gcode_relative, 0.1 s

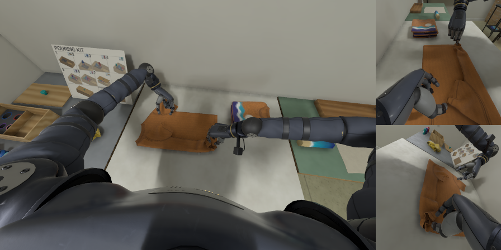R 372 -82 50, -6 3 -100, 31 95 1, 6, tips 15 32 125, 16 62 126, 7 44 74, -10 40 66, -21 39 59. L 499 191 74, -57 9 -82, -22 94 26, 29, tips 15 -16 124, 15 -77 125, 6 -44 74, -10 -40 66, -22 -39 59. Base. Head 8 60. Camera 116 9 639, 49 7 -87, 14 -99 0

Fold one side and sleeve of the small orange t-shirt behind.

T1 G91 G1 X0.0 Y-0.4 Z0.4 A-0.8 B-0.5 C-3.2 S6.7
T2 G91 G1 X0.0 Y0.0 Z0.0 A0.0 B0.0 C0.0 S29.3
